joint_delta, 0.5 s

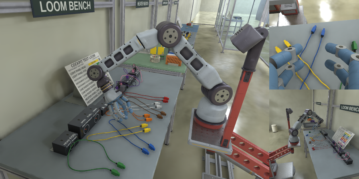R joints -25 41 85 19 90 -67, 697 284 156, -64 6 -77, 9 100 1, 41, tips 18 -29 147, 18 29 147, -18 29 146, -18 -29 147. Torso joints 415. Base. Camera 421 1015 679, 28 -86 -44, -94 -33 4

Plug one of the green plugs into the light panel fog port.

R426637359619567587501t500500500i500501500m500500500r500500500 B500500500
